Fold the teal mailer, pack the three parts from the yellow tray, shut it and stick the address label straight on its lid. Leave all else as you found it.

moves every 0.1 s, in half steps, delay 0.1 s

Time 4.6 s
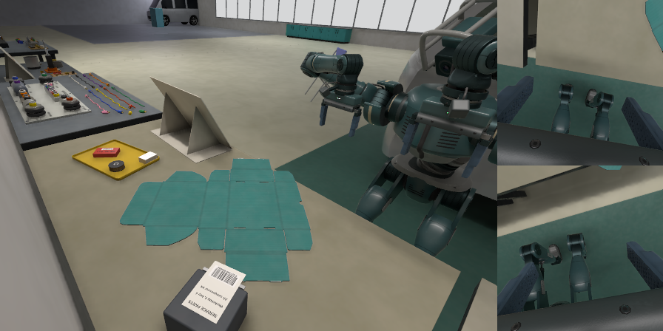C530 R579589470500600500435500576110e567548543 L600568377499600500435499576110e674528387

hold
R500496500 L500496500
R500484500e500484500 L500484500e500484500
R500466500e500466500 L500466500e500466500
R500454500e500456500 L500454500e499456502
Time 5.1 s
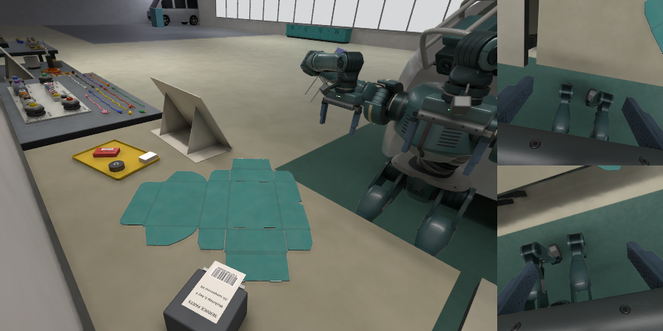C530 R579587470500600500435500576110e567547543 L600565377499600500435499576110e674526388

R500450500e501456498 L500450500e497458503
R500456500e500458500 L500456500e499460502
R500460500e500460500 L500460500e500460500
R500460500e500460500 L500460500e500460500
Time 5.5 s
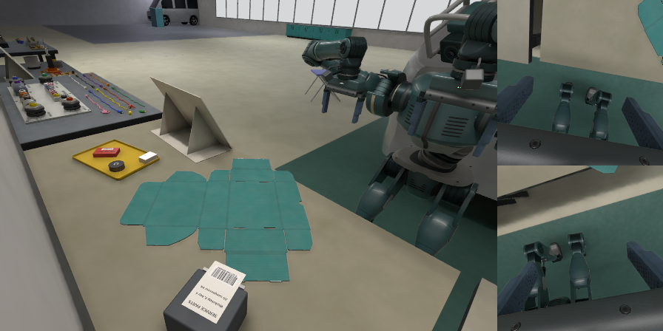C530 R579576470500600500435500576110e567537543 L600555377499600500436499576110e674517388

R500460500e500460500 L500460500e500460500
R500462500e500460500 L500462500e500460500
R500466500e500462500 L500466500e501460498
R500478500e497470501 L500478500e502466494
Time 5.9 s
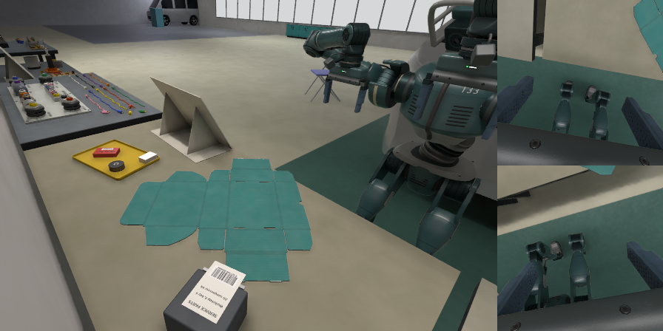C530 R579567470500600500435500576110e567528543 L600546377499600500435499576110e674508388

hold
hold
hold
hold
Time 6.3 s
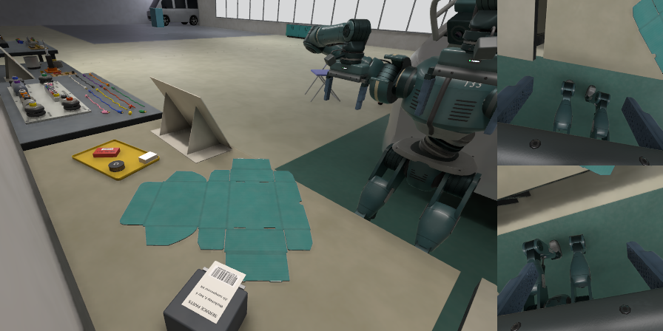C530 R579566470500600500435500576110e566524543 L600544377499600500435500576110e674504387

hold
B502500498
B509500489
B521500476
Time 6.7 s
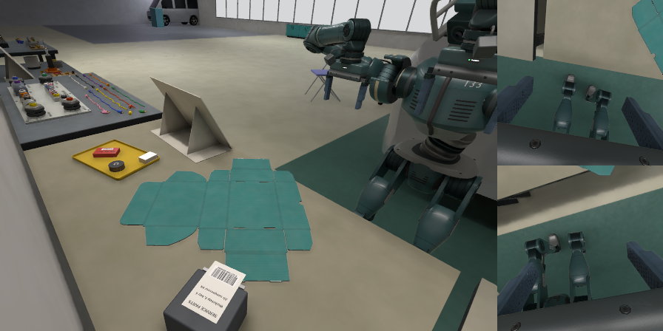C530 R579566470500600500435500576110e566524543 L600544377499600500436499577110e674504387

B533499462
B543498450
B551497440
B557496433
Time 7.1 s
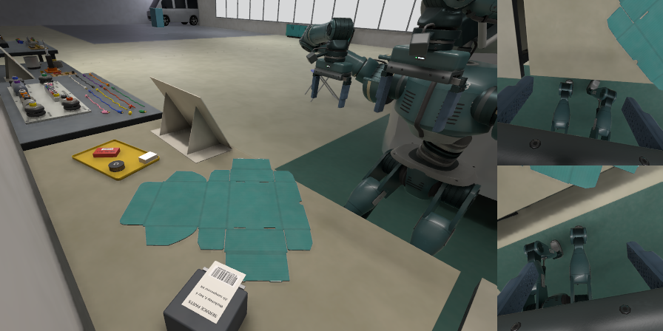C530 R565566474500600500445500584110e563524547 L574544379499600500446499584110e653504381

B561496429
B562496428
B560496430
B555496435
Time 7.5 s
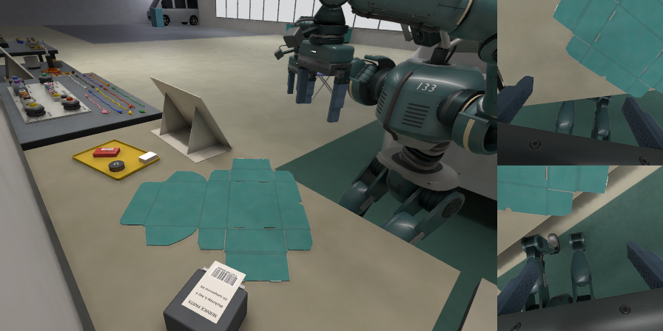C530 R542566485500600500465500594110e557524557 L530544390499600500466499594110e609504374

B548497443
B539498453
B529499465
B518500478
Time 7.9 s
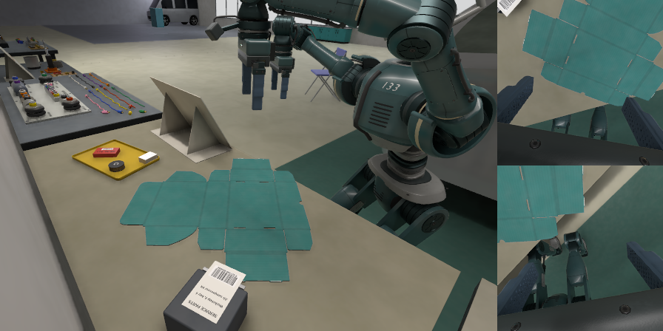C530 R527566496500600500481500598110e553524565 L500544405500600500482500598110e572504377

hold
hold
hold
hold
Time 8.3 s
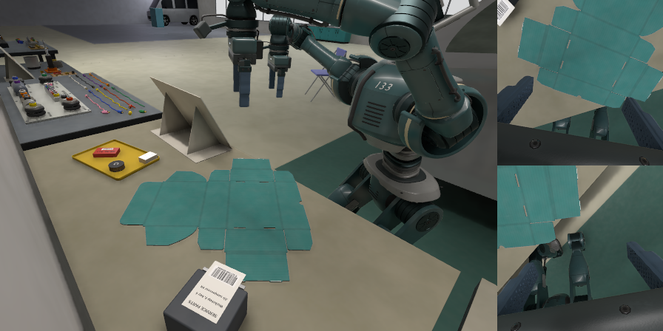C530 R526566498500600500483500599110e553524567 L496544407499600500484500599110e564504378

hold
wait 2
E503501
E521510
E548523
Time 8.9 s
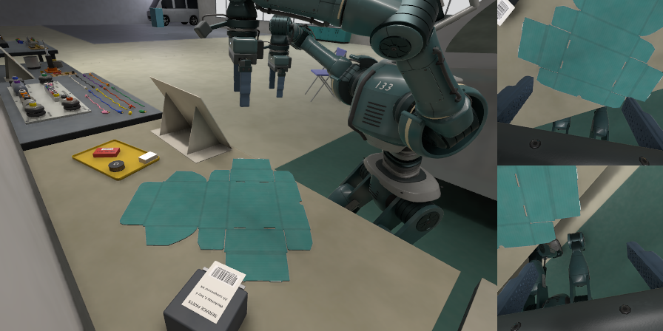C530 R526566498500600500483500599110e553524567 L496544407499600500484499599110e564504378

E571534
E577537
E560529
hold
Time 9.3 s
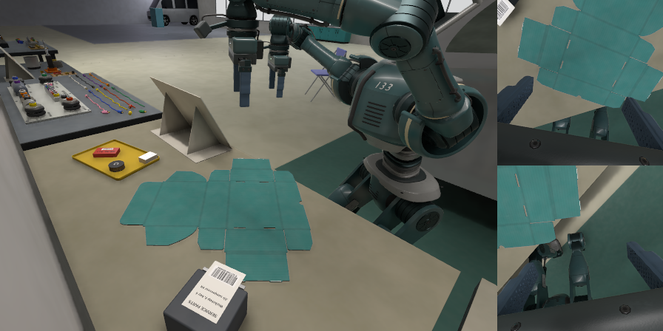C530 R526566498500600500483500599110e553524567 L496544407499600500484499599110e564504378

hold
hold
hold
hold
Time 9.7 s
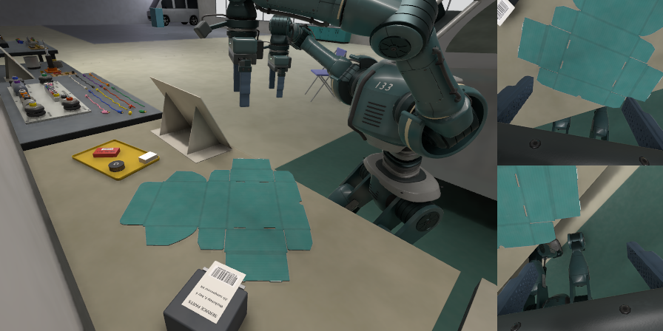C530 R526566498500600500483500599110e553524567 L496544407499600500484499599110e564504378

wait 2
L498502500
L495514497500502500500
L486532489500504498500e486522487
L479552481500506498500e476538478
L473572476498506498500e471552473
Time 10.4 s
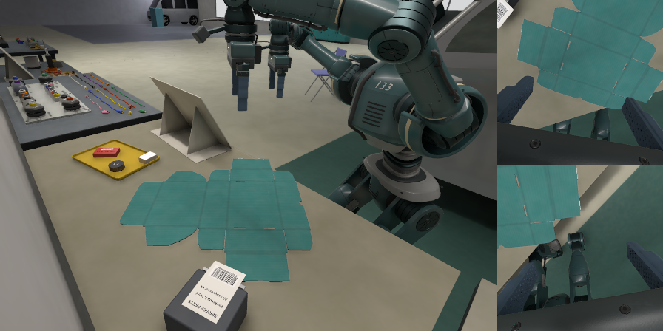C530 R526566498500600500483500599110e553524567 L495547406500600501486499599110e563506377

L467590470498508498500e467566470
L467604464500510500500e469576465
L470612459500508500500e473584462
L473616453500506500500e477590462
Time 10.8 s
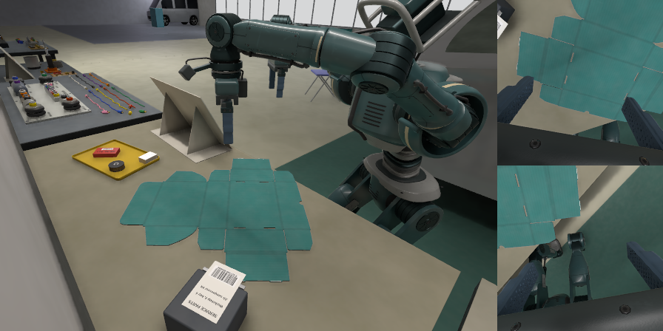C530 R526566498500600500483500599110e553524567 L488566400501600500492500600110e556520370

L478618452498506502500e485590464
L486616450e491590465
L492606451498504502500e498582469
L498592454e506570473
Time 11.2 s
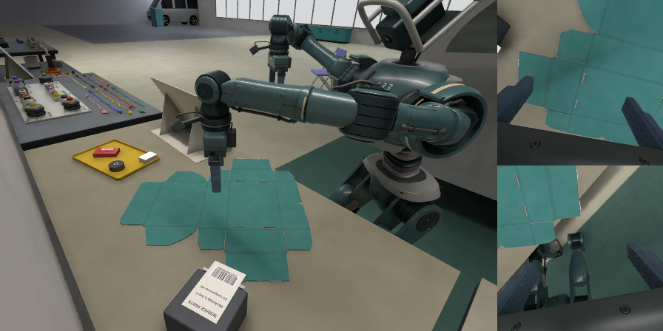C530 R526566498500600500483500599110e553524567 L483592389501600499496501600110e552540362

L502574462498500502500e507554479
L502556470496500501500e507540485
L502534482e502528492
L502514492
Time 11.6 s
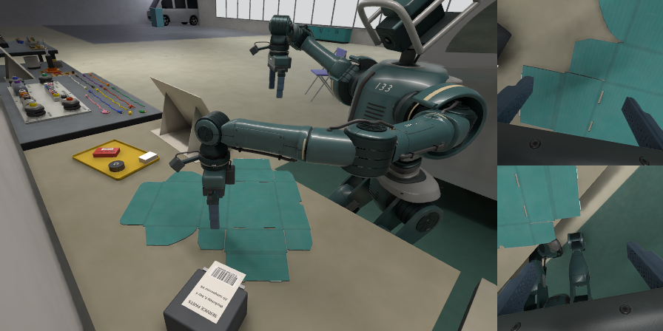C530 R526566498500600500483500599110e553524567 L483609381500600497497503600110e554553358

hold
hold
hold
hold
R485518495500502500488 L487516503497500503485
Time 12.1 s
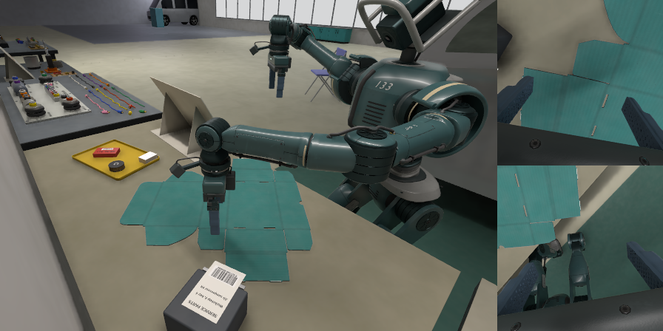C530 R526566498500600500483500599110e553524567 L483611379500600497497503600110e554554357

R466540487500502500469 L472532508494500509462
R451558481502502500500 L460544516493500513500
R445566480502504500462 L452544524493500515460
R441570477500506500500 L447540536493500513460
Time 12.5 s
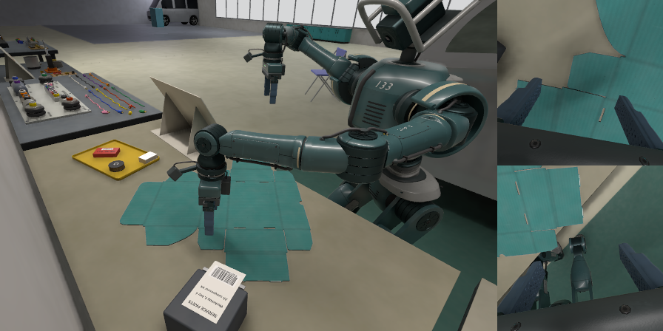C530 R519573495500600501485499599088e548526564 L477617381494600493497506600087e552557361

R440572477500504500460 L448532542494500509460
R440574477502504502500e465516462 L465528521498500502460
R438574476502504502460 L488524491503500497460
R438572476502504502466 L513516460506500493460
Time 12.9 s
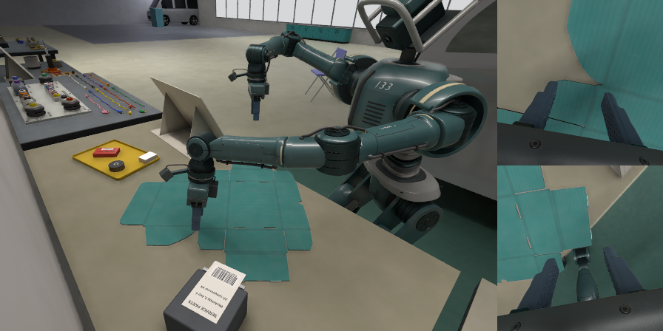C530 R506589490501600501488499599052e540531557 L467625388489599489496510599051e546561374

R440572477502506502460 L530506445506500491460
R440572477500506502466 L535500444506500491467
R440572477500504500500 L531500451504500491500
R440572477502504500500 L524500462504500491500
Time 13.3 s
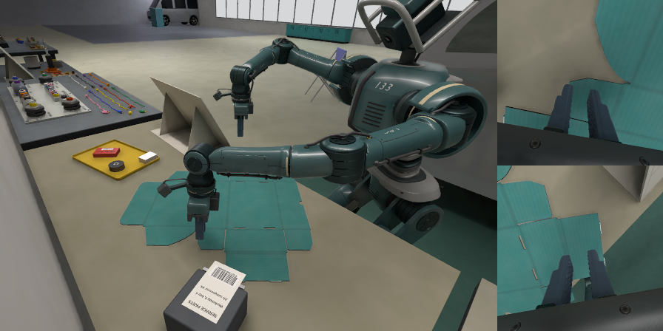C530 R493605485500600502492498600016e532538547 L472627378495600494496506600015e549563368

R440570477502504502500 L518500473504500491500
R447562478500504502500 L510500484
R455552482500504502500
R464540486
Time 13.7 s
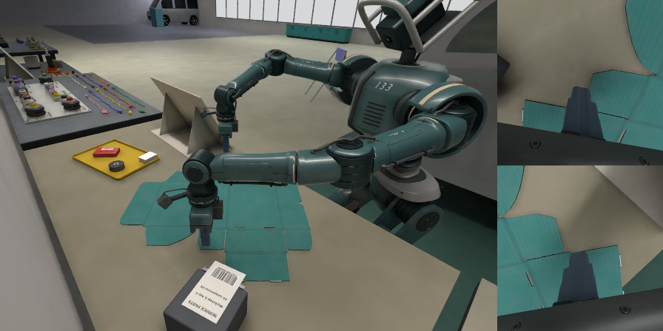C530 R479622479500600503496497600000e525549532 L476627372500600496497504600000e550563364

R473530490
R487516495
hold
hold
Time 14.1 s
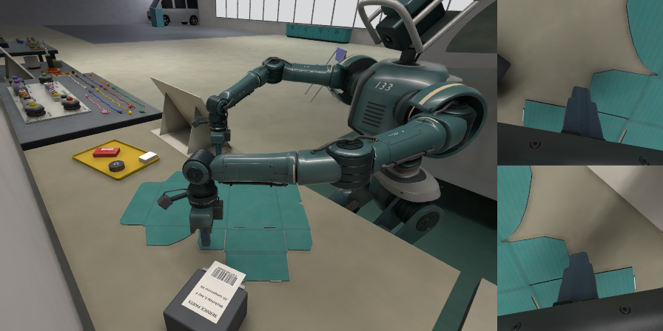C530 R474627477500600503496497600000e524552529 L476627372500600496497504600000e550563365

hold
R498500500
R498510500 L498510500
R501526496 L497526497
R499536496e497514487 L497536497
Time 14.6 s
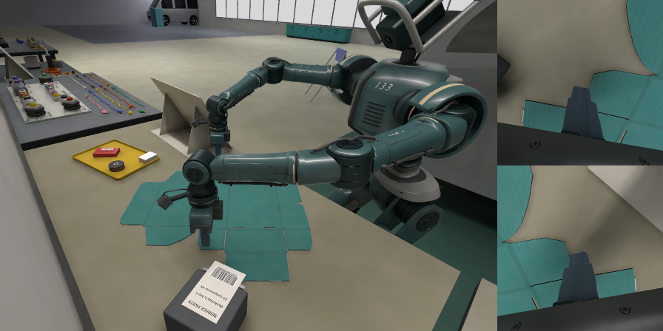C530 R474628477500600503496497600000e524552528 L476628372500600496497504600000e550563365

R498536498502502500500e497512485 L498536498
R500530500 L498530498
R500522500500500500500 L500524500
R499514496 L499514506
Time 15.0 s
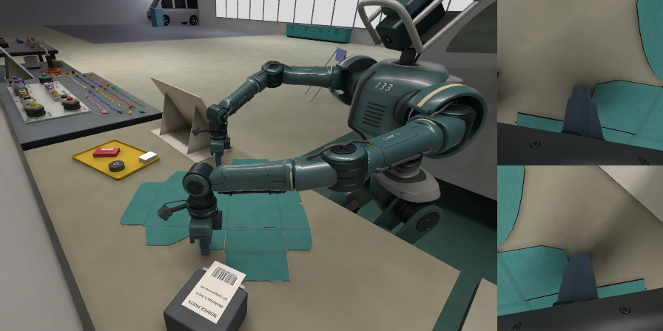C530 R474636476500600504497496600000e524556526 L475635371501600496497504600000e549567368

R501506486 L499506514
R502506482 L498506518
R501504486 L499504514
R500498492 L500498510
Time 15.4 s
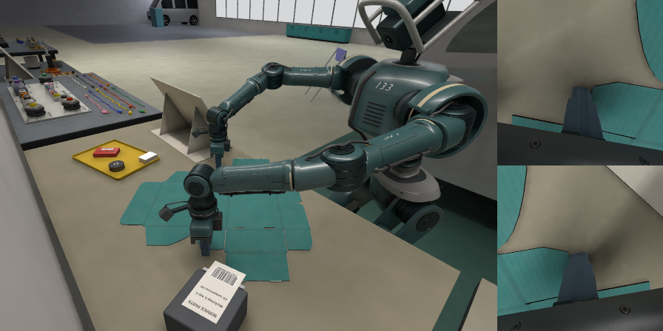C530 R474637475499600504497496600000e523556524 L475636372500600495496505600000e549568369

R501488494 L499488506
R502476492 L498476508
R500468490 L500468510
R501464484 L501466516
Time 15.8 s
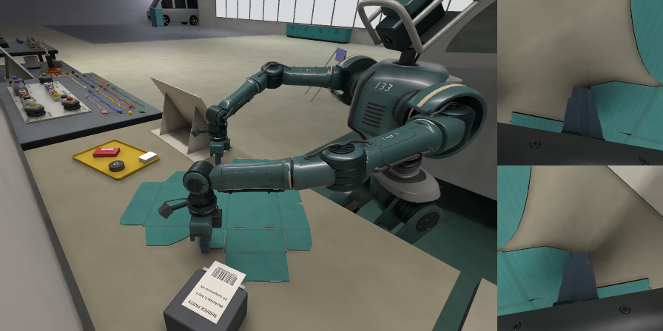C530 R474634475500600504497496600000e523555524 L475634373500600495497505600000e549566368

R500462480 L499462522
R502460470 L498460530
R503458460 L498460538
R503464449 L497466551
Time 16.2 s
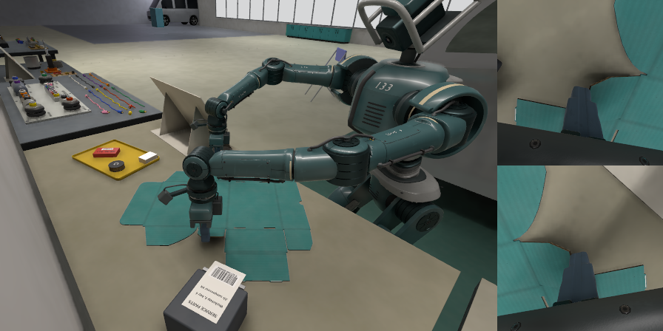C530 R474626472499600505497495600000e523551523 L475626376501600495496505600000e549562367

R503474439 L497474563
R503490429 L495490572
R501506427 L495506572502500500500
R501516427 L498518575
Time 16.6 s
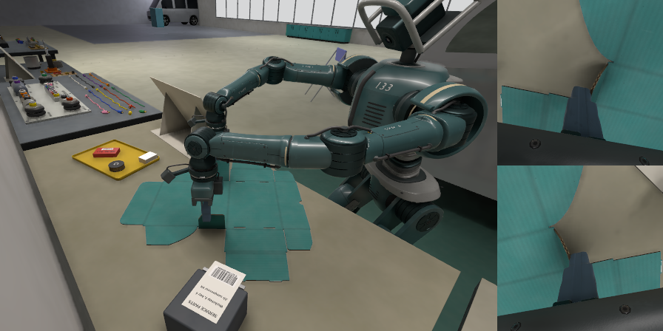C530 R475620460500600504497496600000e523550514 L475620388501600496497504600000e547559370

R501530427 L498532575
R502542435 L497542563
R502550453 L499548545
R500546471 L500546529
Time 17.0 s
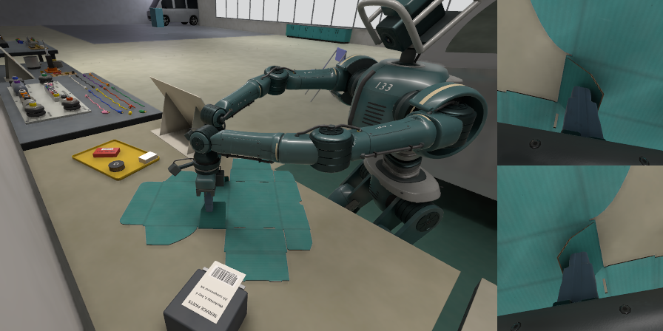C530 R475626445500600504497496600000e524556497 L474626403500600496497504600000e544563379

R499538485 L499538516
R498508498 L500508502
R500468510 L500468490
R498438528 L500440471
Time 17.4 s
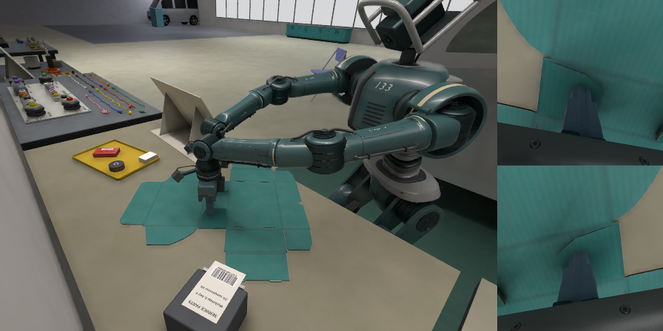C530 R475633440500600503497497600000e526561491 L474633407500600496497504600000e544566383

R497428551 L501426447
R512436568e487440589 L517436432
R537456575 L542456429
R563476569 L567476435
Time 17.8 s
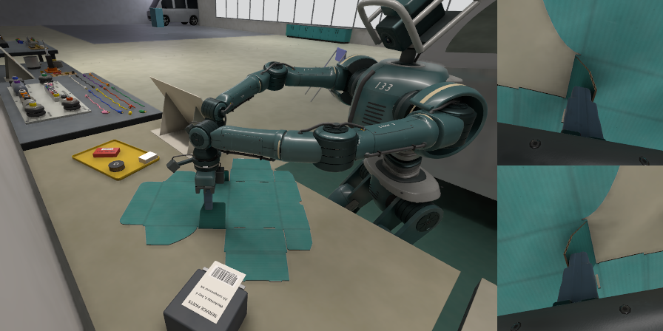C530 R476619451499600503497496600000e523550506 L476619397500600496497504600000e546559373

R583492559 L587490445
R596504547 L599502458
R600514538 L603514469
R602520532e516486557 L604520473
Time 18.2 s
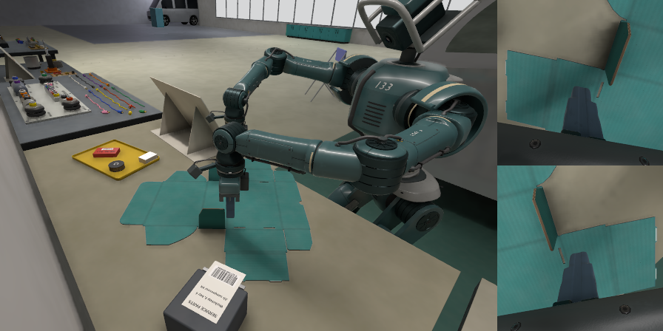C530 R493617464499600504497496600000e525542528 L493616385499600496497504600000e559557350

R602524530e515492546 L604524475
R602524530e514494540 L603526477
R602526530 L603526477
R596524527 L597524478
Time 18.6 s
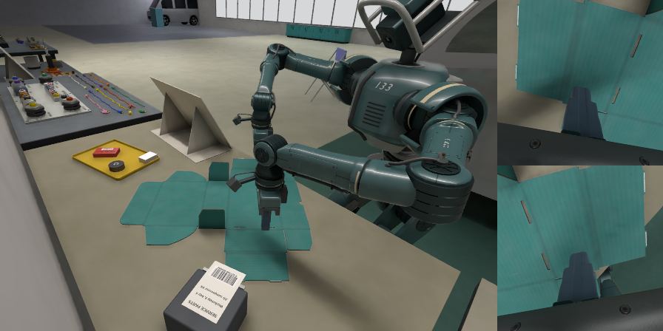C530 R515621471499600504497496600000e528540539 L516620379499600496497504600000e576558336

R585520522498500498500 L586520480
R569518521 L573516485e558498476
R553514518 L555512489500500498500e545494483
R537508510 L534508493
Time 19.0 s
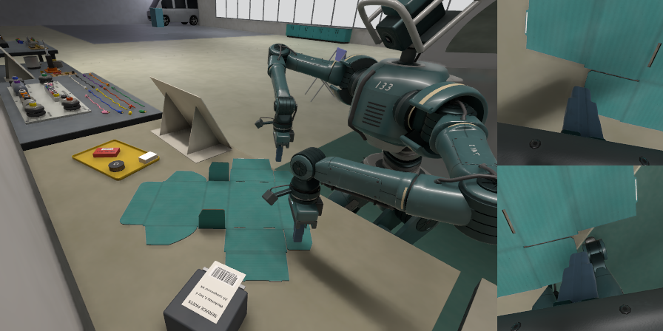C530 R534626477500600503497497600000e530542545 L535625374499600496497504600000e592559328

R516504503 L515504495
hold
hold
hold
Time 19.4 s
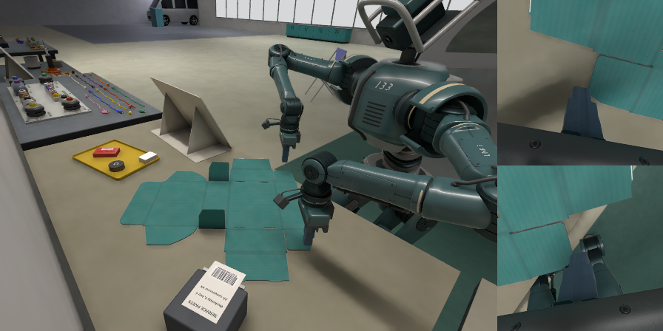C530 R539627478500600503497497600000e531542546 L540626373500600496497504600000e596558327

R502518502 L500518498
R503536505 L500536498
R501540504 L498540498
R500536502 L500536498
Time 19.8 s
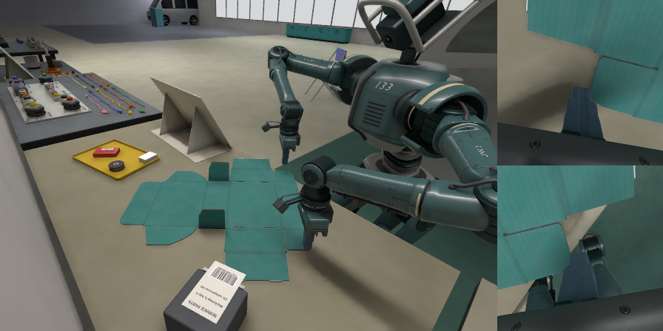C530 R539631479500600503497497600000e530545545 L540630373500600496497504600000e595560327

R500528500e495510487 L500528500
R500520498e495504487 L500520502
R500510492e495504487 L500510508
R501504486e494504482 L501504515
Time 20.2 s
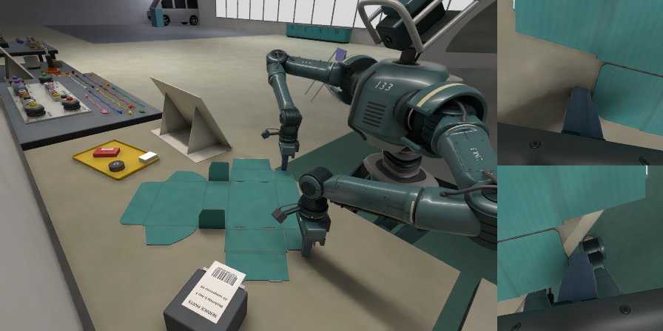C530 R539637479500600503497497600000e529547543 L540636373500600496497504600000e594562327

R501498488e496502489 L501504516
R499494496e500502498 L500500510
R499486496 L500492510
R499478494 L500482510
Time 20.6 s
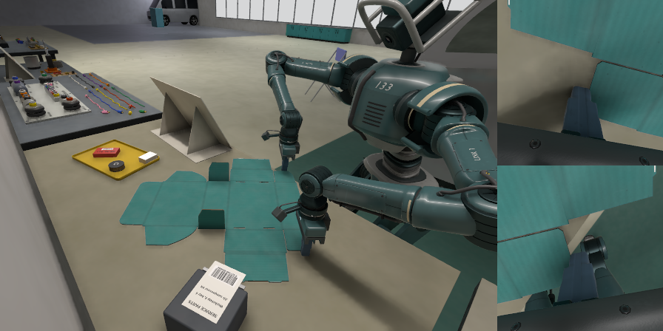C530 R539637477500600504497496600000e528548541 L540636374500600495496505600000e593562328

R500472492 L499472512
R501466488 L499466514
R499462484 L500462518
R501460478 L499460524
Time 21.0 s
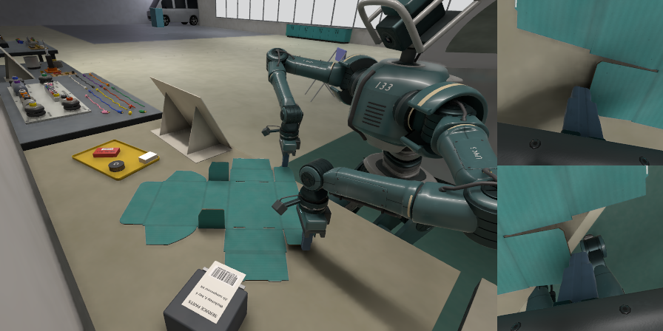C530 R539632477500600504497496600000e529545542 L540631375500600495496505600000e593561327

R501460467 L499460535
R501462459 L497462544
R501468447 L496470554
R501478439 L496480565e455492519
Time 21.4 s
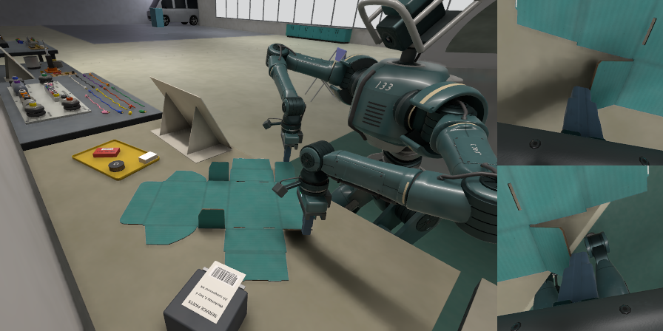C530 R539623471500600504497496600000e528540538 L540622381501600495496505600000e590558329

R500496433 L495496571e448496524
R501510429 L497510573e442502531
R501526427e489512420 L499526573
R501536429e490524422 L497536569
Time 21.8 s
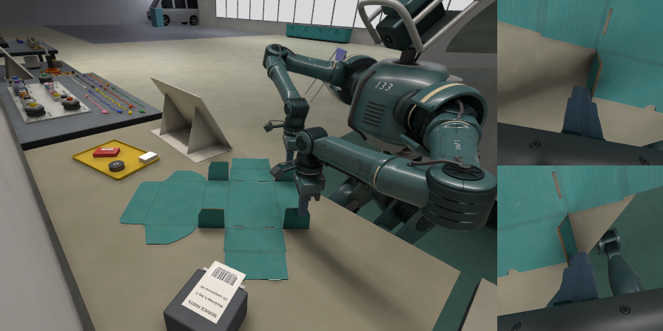C530 R540621457500600504497496600000e525540524 L539621396500600496497504600000e578558334

R502546445e493534437 L499546553
R500550463 L500550537
R500542480 L500542520
R500526490 L500526510
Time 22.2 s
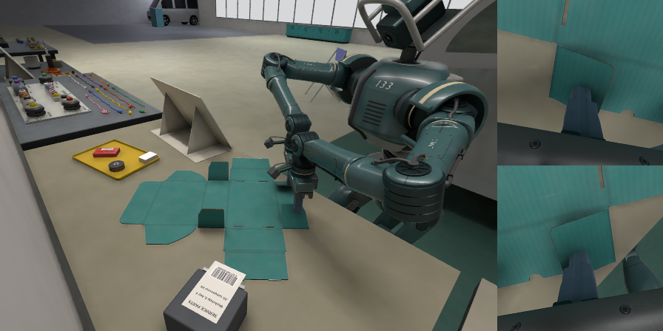C530 R540631444500600504497496600000e523546510 L539630408500600496497504600000e568562342

R500490502 L500490498
R499456516 L501456484
R500436537 L500434463
R498430557 L500430445
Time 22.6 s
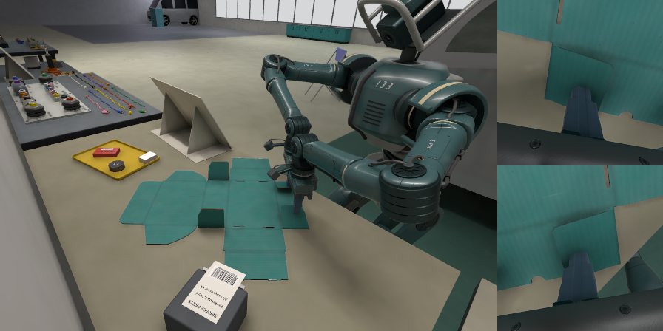C530 R540629445500600503497497600000e523546511 L539629407500600496497504600000e569562341

R492444576 L496444425
R485462589 L491462410
R477482595e527482602 L482482404
R469496596 L474496404
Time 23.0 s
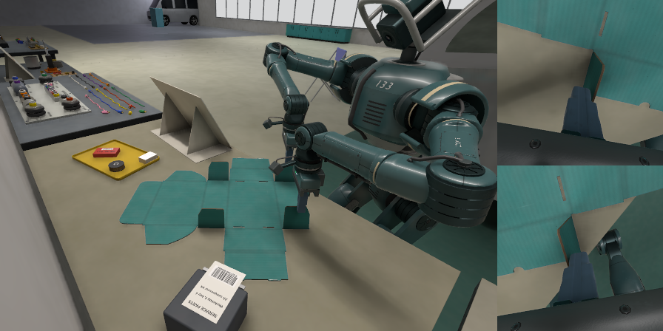C530 R538617460500600503497497600000e526538529 L538616392500600496497504600000e581556332

R461508594 L467510405
R456520591 L463520406
R456530589 L460530410
R455532584 L461532414
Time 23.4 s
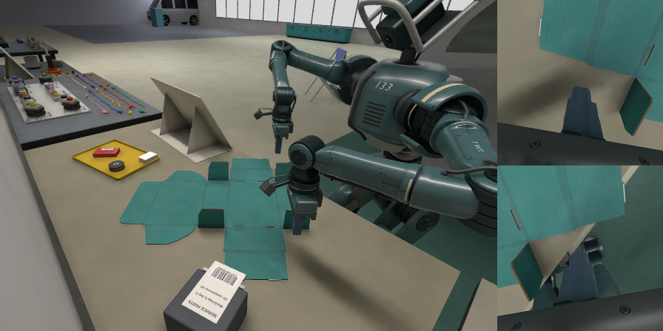C530 R530618481500600503497497600000e534539551 L531618371500600497497503600000e591557328

R459530575502500500500e533512548 L465530425
R466526564 L469526436
R473520549 L474520449
R480516537 L481516463
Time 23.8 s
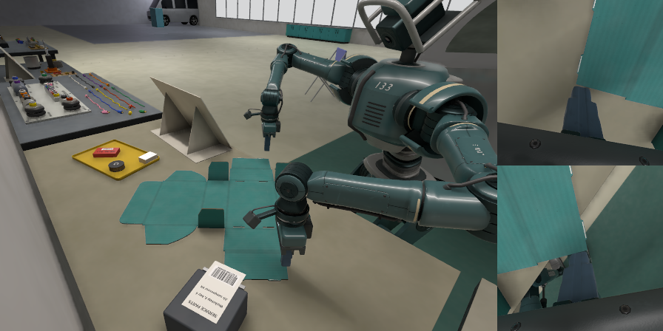C530 R521625497500600503497497600000e541543563 L523624353500600496497504600000e592559328

R488508520 L490508479
hold
R500500500
L500500500500500500500
